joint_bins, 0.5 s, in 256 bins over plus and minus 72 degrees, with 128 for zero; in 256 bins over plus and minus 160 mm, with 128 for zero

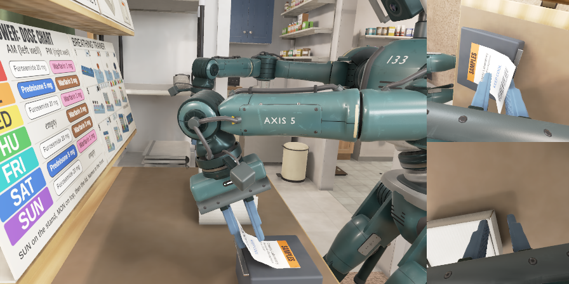R joints 93 30 -93 77 90 -81 47, 572 -148 156, 12 6 -99, 2 -100 -6, 30. L joints 86 43 -90 65 97 -106 114, 496 332 118, -37 0 -93, 93 2 -37, 21. Torso joints 378. Base. Camera 596 795 387, -8 -97 -24, -100 7 3

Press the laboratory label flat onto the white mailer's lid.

128 128 128 127 128 128 128 71 127 123 128 119 126 128 124 0 128 128 128 128
